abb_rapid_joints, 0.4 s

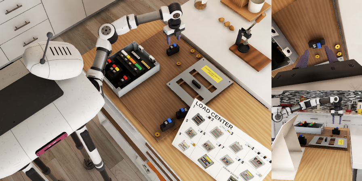R joints -42 110 88 71 72 98 -110, 840 47 128, 1 0 -100, 98 -18 1, 53. Torso joints 568. Base. Camera -8 -806 1476, 30 45 -84, 78 -62 -6
MoveAbsJ [-41.8,109.6,88.2,70.9,72.1,97.7,-110.2], vmax, fine, tool0;
g_MoveTo 53.4;
Set_torso [567.9];
Set_base [0.0,0.0,0.0];

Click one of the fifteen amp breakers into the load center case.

MoveAbsJ [-41.6,110.2,88.0,70.3,71.7,98.2,-109.7], vmax, fine, tool0;
Set_torso [540.7];
Set_base [-0.2,-0.1,0.0];
